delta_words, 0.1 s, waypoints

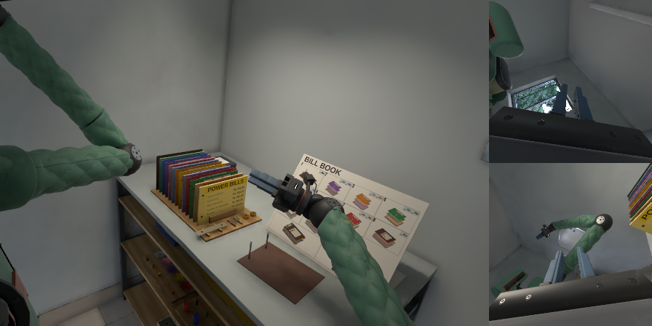R 59 321 735, -91 -27 31, -2 79 62, 25. L -599 -95 636, 15 -45 -88, -51 -80 32, 14. Base. Camera 605, 4 36 93, 99 -10 0

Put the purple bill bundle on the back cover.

R right 0 L right 51 up 11 near 5 tipaway 1 ccw 7 tipleft 7 B500499500
